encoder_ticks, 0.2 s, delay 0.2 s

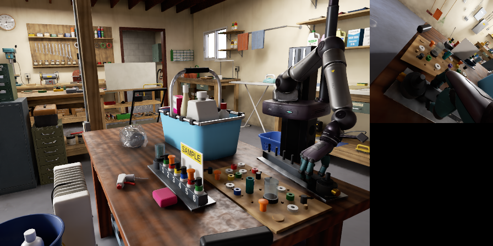R joints -64 63 -17 77 -36 38 107, 498 409 30, 1 1 -100, 93 -36 1, 29, tips 10 26 123, 20 69 125, 3 70 125, -10 43 56, -22 42 51. Torso joints 676. Base. Camera 1339 803 435, -57 -79 -22, -81 59 -3
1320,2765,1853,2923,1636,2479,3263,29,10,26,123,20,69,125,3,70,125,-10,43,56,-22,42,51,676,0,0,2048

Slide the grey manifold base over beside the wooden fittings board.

1327,2767,1863,2908,1640,2493,3246,14,22,79,90,20,37,112,5,38,108,-10,44,55,-21,41,52,676,0,0,2048
